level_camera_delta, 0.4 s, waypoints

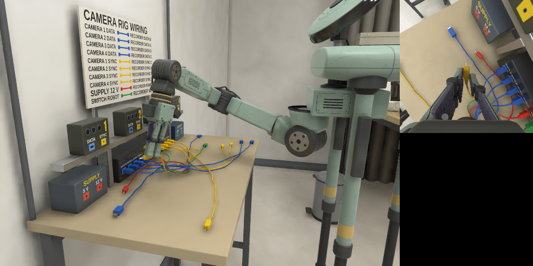R -148 251 822, -20 96 -20, -72 0 70, 13. Base. Camera 381, 0 23 97, 100 0 0

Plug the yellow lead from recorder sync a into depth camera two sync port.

R512450582499552500487
